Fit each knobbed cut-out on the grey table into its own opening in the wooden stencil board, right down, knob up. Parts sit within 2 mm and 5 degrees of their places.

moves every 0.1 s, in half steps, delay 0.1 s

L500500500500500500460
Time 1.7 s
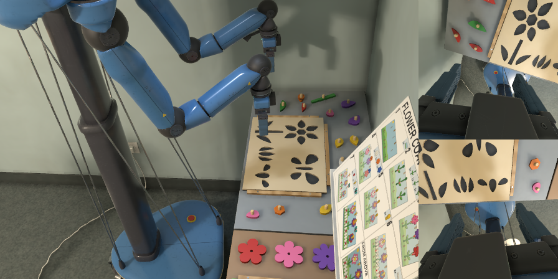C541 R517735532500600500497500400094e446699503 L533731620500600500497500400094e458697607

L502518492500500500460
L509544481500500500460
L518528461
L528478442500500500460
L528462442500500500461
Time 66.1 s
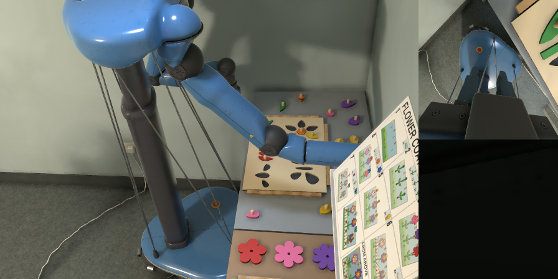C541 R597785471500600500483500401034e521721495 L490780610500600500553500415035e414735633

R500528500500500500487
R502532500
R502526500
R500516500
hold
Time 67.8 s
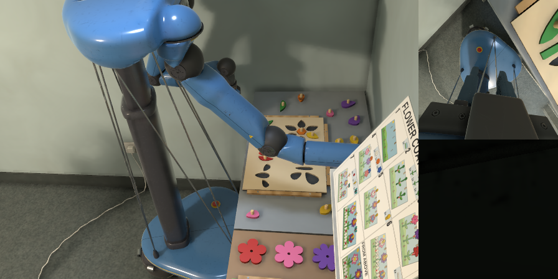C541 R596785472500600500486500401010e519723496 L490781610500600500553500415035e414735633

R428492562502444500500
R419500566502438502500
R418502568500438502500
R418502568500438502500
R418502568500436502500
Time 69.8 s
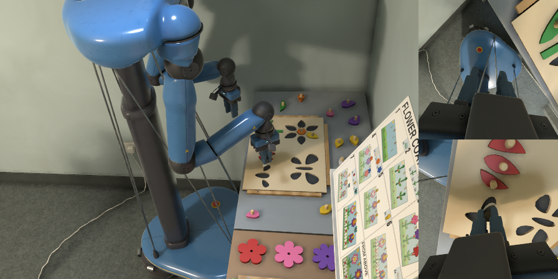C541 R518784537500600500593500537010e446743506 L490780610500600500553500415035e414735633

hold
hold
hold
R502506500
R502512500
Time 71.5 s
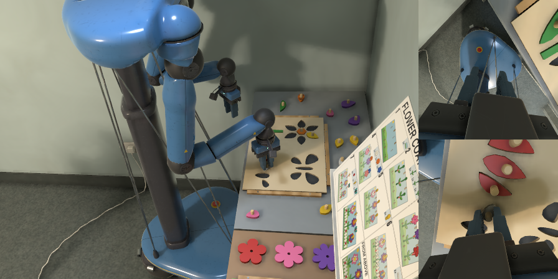C541 R519791537500600500593500537020e446743506 L490781610500600500553500415035e414735633

hold
hold
R500476500
R502456498500500500514
R516458489
R535468474
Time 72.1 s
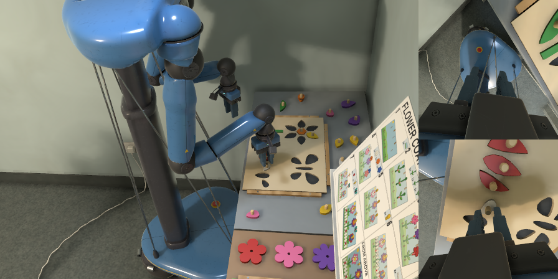C541 R519785537500600500593500537020e446743507 L490780610500600500553500415035e414735633

R561484456500502500500
R584496442
R594500434
R596500432
R594498434498502500500
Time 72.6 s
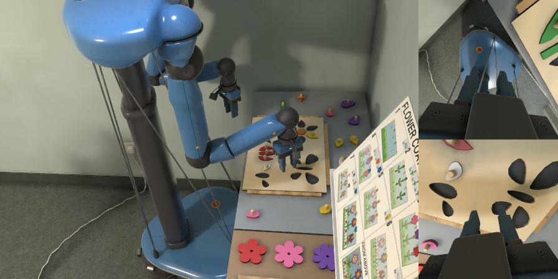C541 R539782522500600501593500536034e461745513 L490781610500600500553500415035e414735633

R594498434
R594500432
R594500432
R594502434500502500500
R591506437
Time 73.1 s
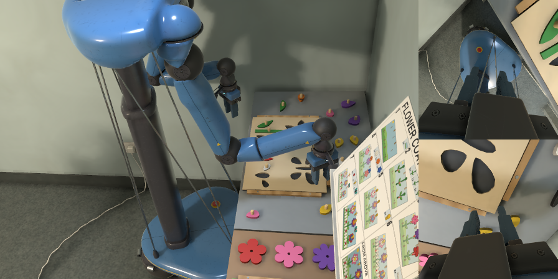C541 R565782504500600501594500535034e485742512 L490780610501600500553500415035e414735633

R570512450
R547516468
R523512484
hold
R500500502498500498500
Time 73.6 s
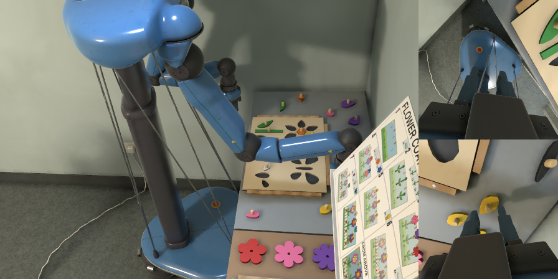C541 R579785494499600501594500535034e501736507 L490781610500600500553500415035e414735633

R500500502
R500504500500500500495
R500516502
R500526502500500500487
R498530502
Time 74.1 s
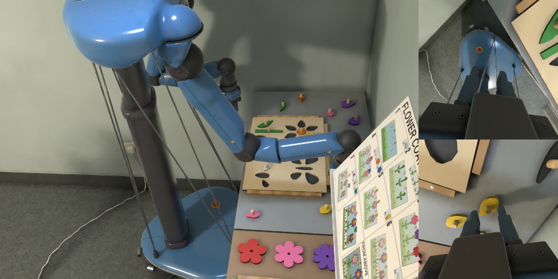C541 R579788494500600500594500535029e501736507 L490781610500600500553500415035e414735633

R498528502
R500516500
hold
hold
R500498500500500500478
hold
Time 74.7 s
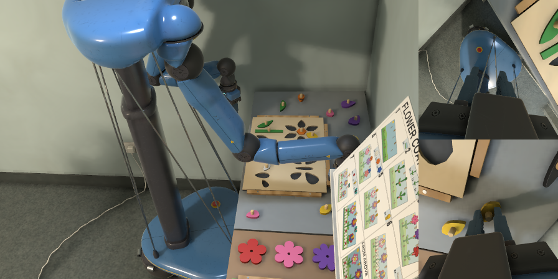C541 R579792494500600500594500535021e500736507 L490781610500600500553500415035e414735633

hold
hold
hold
hold
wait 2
R500478500
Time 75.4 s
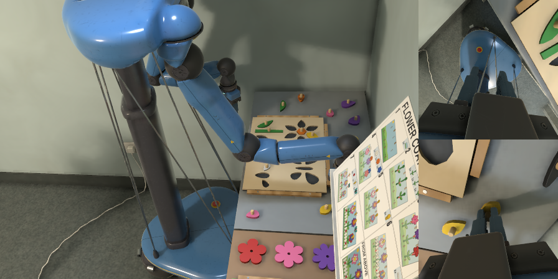C541 R579792494500600500594500535010e500736507 L490781610500600500553500415035e414735633

R499456504500502500500
R494448521500510500500
R486454542500520500500
R476472573500536500500
R469492602500548502500
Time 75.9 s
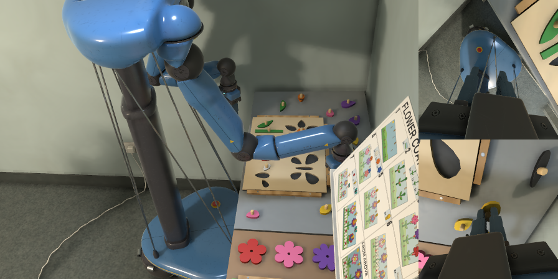C541 R577781501501600500597499523010e499737509 L490781610500600500553500415035e414735633

R467500612500552502500
R465500612502554500500
R465500612502554500500
R465502612502554500500
R467502612502554500500
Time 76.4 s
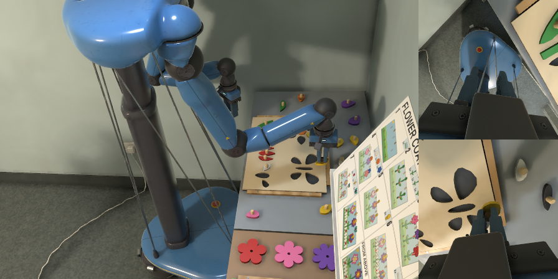C541 R568781532500600500596500473010e491740518 L490781610500600500553500415035e414735633

R467500612500554500500
R467500614500554500500
R467500614502554500500
R467500612502554500500
R465500612502554500500
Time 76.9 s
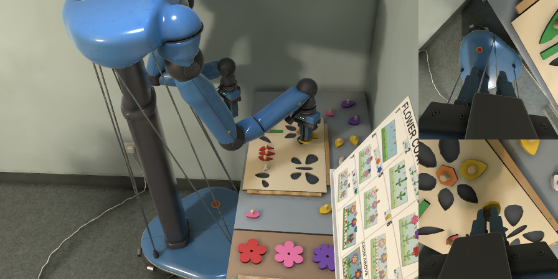C541 R558781563500600499570499428010e489740526 L490781610500600500553500415035e414735633

R467500612502554500500
R468502608502552500500
R476506585502540500500
R484514556502528500500
R493524527502514500500
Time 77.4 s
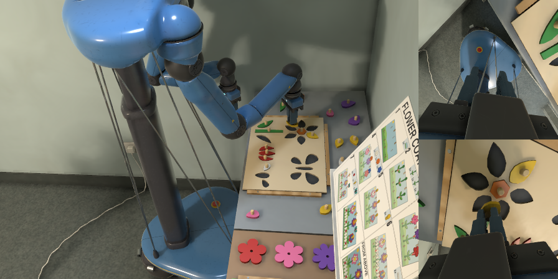C541 R550782590500600499532499405010e491737537 L490781610500600500553500415035e414735633

R499530508
R500520500500500500500
hold
hold
R500500500
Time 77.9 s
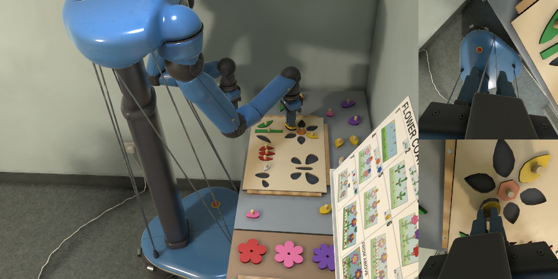C541 R549787592500600500528500404010e491736539 L490780610500600500553500415035e414735633

R500502500
R502506500
R502512502
R502512502
R500508500
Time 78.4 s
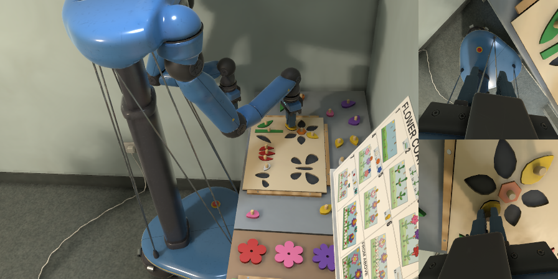C541 R550789592500600500528500404010e491736539 L490781610500600500553500415035e414735633

R500508500
R500510500
hold
hold
R500500500500500500510
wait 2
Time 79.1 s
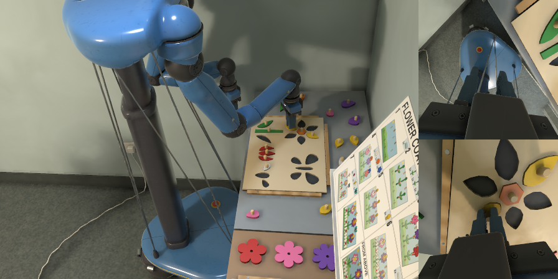C541 R550791592500600500528500404010e491736539 L490781610500600500553500415035e414735633

hold
hold
R500500500
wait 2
R500478500
R501458496500500500514
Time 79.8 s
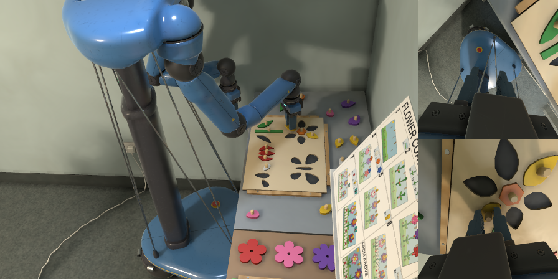C541 R550791592500600500528500404020e491736539 L490781610500600500553500415035e414735633

R511458482500492500500
R525468462500484500500
R544482435500472500500
R559496413500462500500
R565500402500460500500
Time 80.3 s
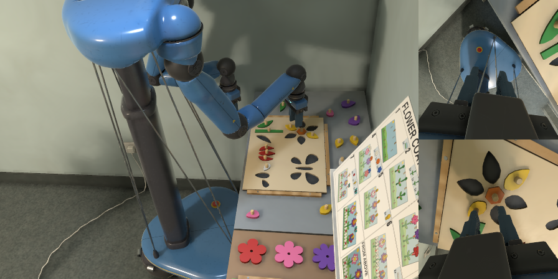C541 R555782584500600500540500408034e493737536 L490781610501600500553500415035e414735633

R567500402500458500500
R567500402500458500500
R565500402498458500500
R565500402498458500500
R565500402498458500500
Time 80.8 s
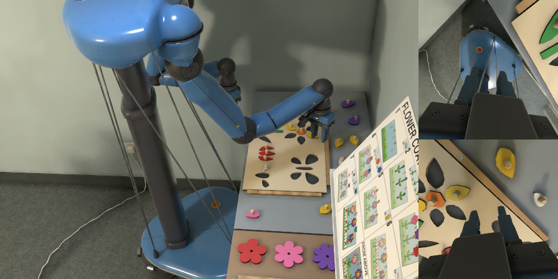C541 R574782557500600500573501431034e500735528 L490780610501600500553500415035e414735633

R567498402500458498500
R567498402500458498500
R565502402498458500500
R562504406498460500500
R550512428500468498500
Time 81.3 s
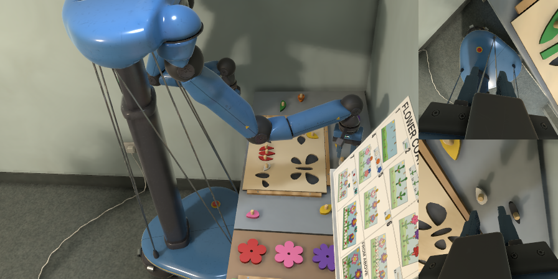C541 R592782529499600500594501466034e513729519 L490780610501600500553500415035e414735633

R533518453500478498500
R514512478
R503502492498498500500
hold
hold
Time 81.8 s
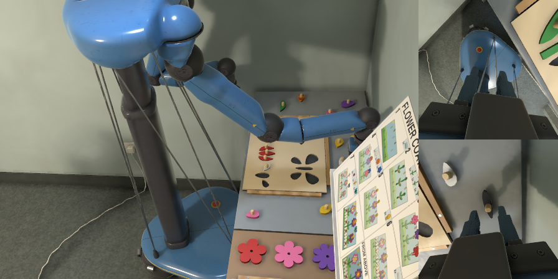C541 R600785517499600500598501482034e520724515 L490781610500600500553500415035e414735633

R500500502
hold
hold
R502500502
hold
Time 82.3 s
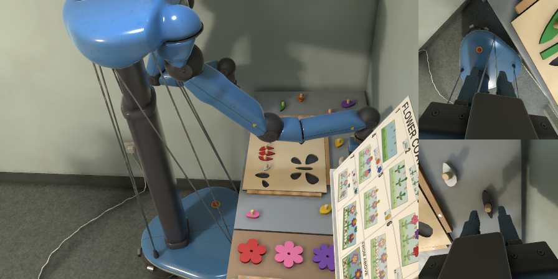C541 R600785517500600500598500482034e520724515 L490781610500600500553500415035e414735633

hold
hold
R498514502500500500495
R498528502500500498487
R498532502
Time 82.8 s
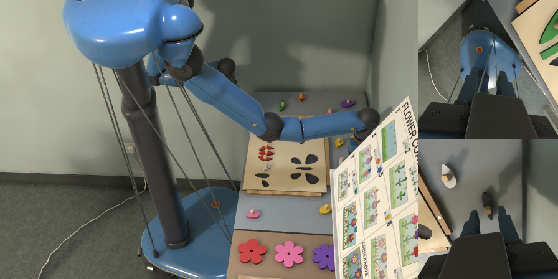C541 R600788518500600500598500482034e521724515 L490781610500600500553500415035e414735633

R500528500500500500500
R500516500
hold
hold
R500498500500500500478
hold
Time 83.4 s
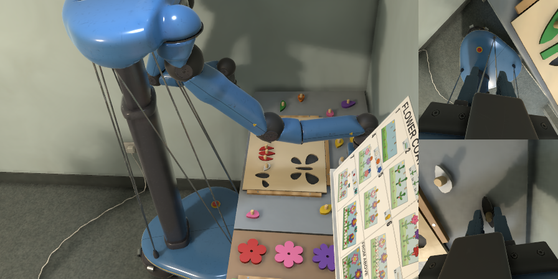C541 R600792518500600500598500482021e521724515 L490781610500600500553500415035e414735633

hold
hold
hold
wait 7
R498478500
R496456499
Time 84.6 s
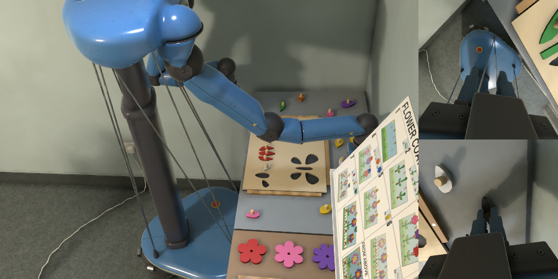C541 R600792518500600500598500482010e521724515 L490781610500600500553500415035e414735633

R489454502500510500500
R477464506500524500500
R459474513500540502500
R446482517500554502500
R440492517500560500500
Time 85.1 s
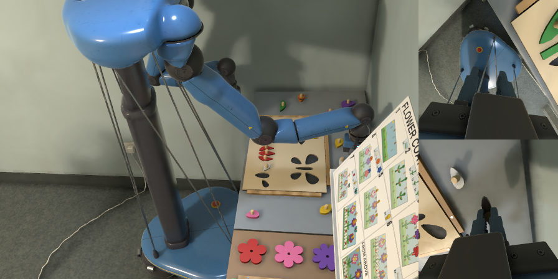C541 R595782519500600500594500465010e515728516 L490781610500600500553500415035e414735633

R438498519500562500500
R438500519500560502500
R440502517500560502500
R440502517500562500500
R440500517502560500500
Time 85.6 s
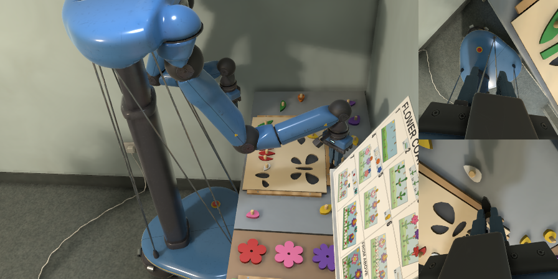C541 R578781524500600499559499419010e499737517 L490780610500600500553500415035e414735633

R438500519502560500500
R438500519500560502500
R438502517500562502500
R442504516500558500500
R455508512500546500500
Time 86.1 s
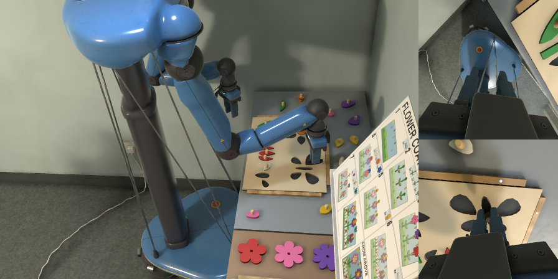C541 R560781529500600500503500400010e484742517 L490780610500600500553500415035e414735633

R470512509500530500500
R485524505502516500500
R498530502
R500522500
hold
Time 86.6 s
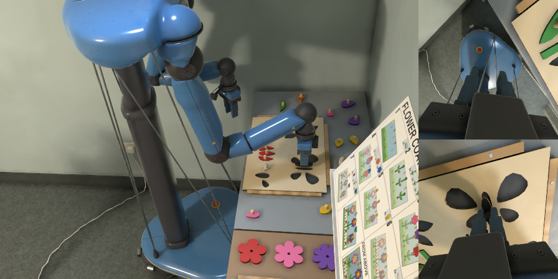C541 R553786532500600500478500402010e476744516 L490780610500600500553500415035e414735633

hold
hold
hold
R502506500
R502512500
R502512500
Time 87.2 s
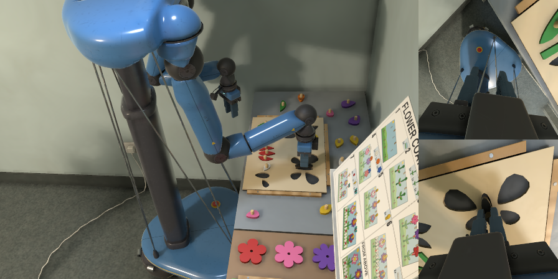C541 R553788532500600500478500402010e476744516 L490781610500600500553500415035e414735633

R500510500
R500508500
R500508500
R500506500
hold
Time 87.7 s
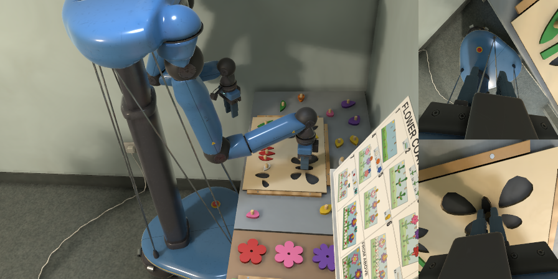C541 R553791532500600500478500402010e476744516 L490780610500600500553500415035e414735633

hold
R500500500500500502510
hold
hold
hold
hold
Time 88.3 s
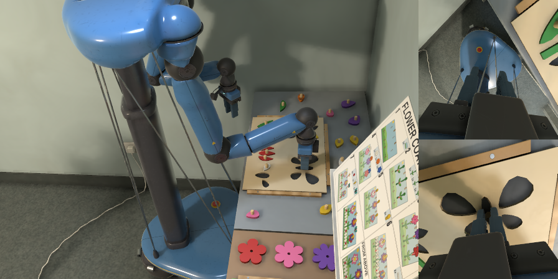C541 R553791532499600500478500402010e476744516 L490781610500600500553500415035e414735633

hold
hold
hold
R500478500
R501458496500500498514
R504458478
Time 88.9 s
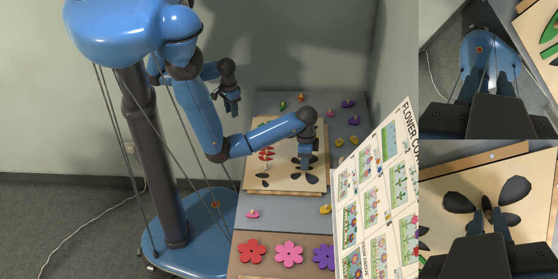C541 R554788532500600500478500402020e476744516 L490780610500600500553500415035e414735633

R508468457
R516482426500498502500
R521496398
R523500386498496500500
R523500384498496500500
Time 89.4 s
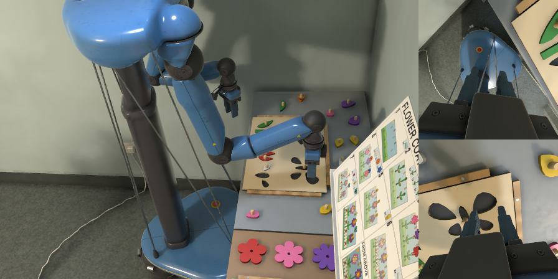C541 R557782512500600501479500402034e480743514 L490781610500600500553500415035e414735633

R523502384500496500500
R523504388
R516514411498498500500
R510520443
R507512473
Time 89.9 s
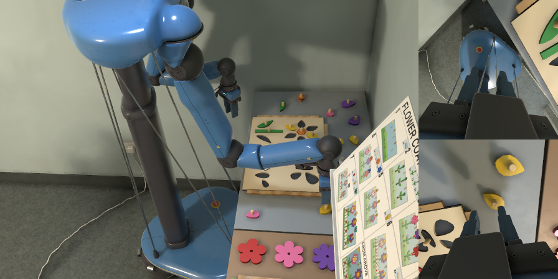C541 R563784485500600501482501402034e487741507 L490780610500600500553500415035e414735633

R501504492
hold
hold
R500514500500500500496
R500528500500500500488
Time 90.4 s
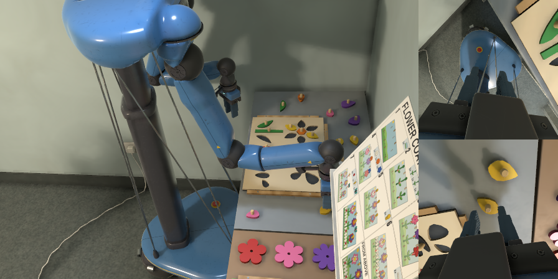C541 R563786483500600500482500402034e488741506 L490781610500600500553500415035e414735633

R500532502
R500528502
R500516500
hold
hold
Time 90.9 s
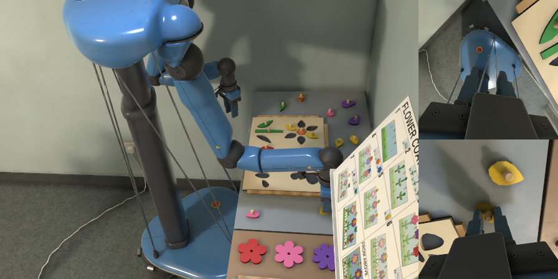C541 R563792483500600500482500402022e487741506 L490780610500600500553500415035e414735633

R500500500500500500478
hold
hold
hold
hold
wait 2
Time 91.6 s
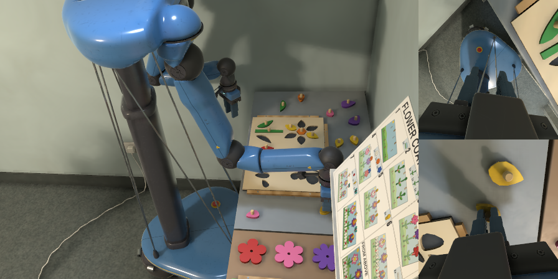C541 R563792483500600500482500402010e487741506 L490781610500600500553500415035e414735633

hold
R498476500
R499454504
R502450523
R503456547500502500500
R506472580500506500500
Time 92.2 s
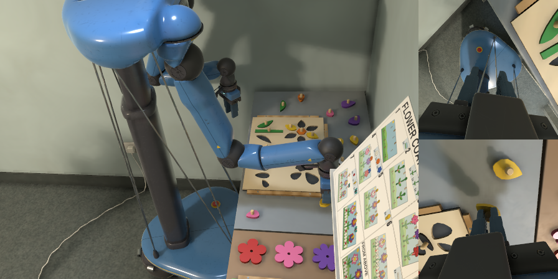C541 R564783486500600500482500402010e488741506 L490780610500600500553500415035e414735633

R509490607500508500500
R511500620500508500500
R510500622502508500500
R511500620502508500500
R511500620502508500500
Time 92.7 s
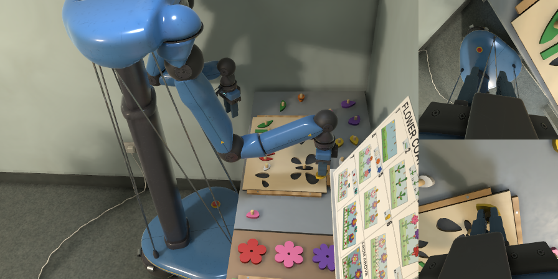C541 R566781517500600499475499403010e488741513 L490781610500600500553500415035e414735633

R510500622502508500500
R510500622500508500500
R510500622500508498500
R510498622502508498500
R511498620502508500500
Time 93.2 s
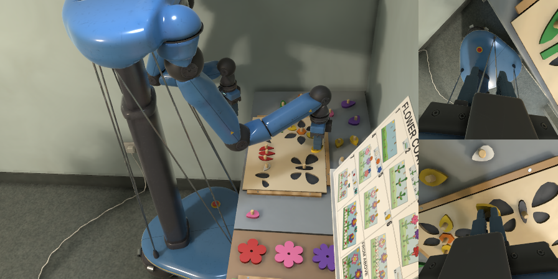C541 R568781550500600499468499405010e494739524 L490781610500600500553500415035e414735633

R510500622502508500500
R510500622502508500500
R509500616502506498500
R508504591502504498500
R505512560500504500500
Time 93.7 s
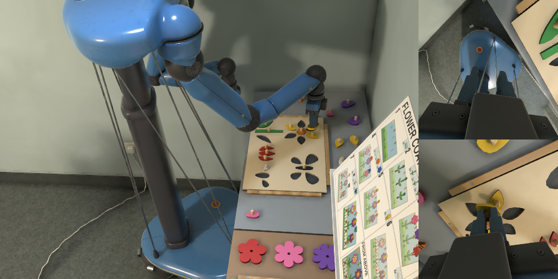C541 R571782583500600499462499408010e503731539 L490781610500600500553500415035e414735633

R503524529
R503532507
R502522498502500498500
hold
hold
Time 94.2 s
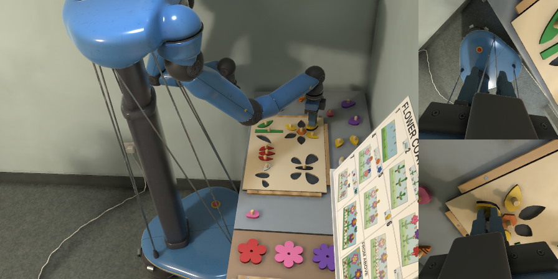C541 R571787588500600500460500408010e506728543 L490781610500600500553500415035e414735633

hold
R500506500
R500512500
R500512500
R500510500
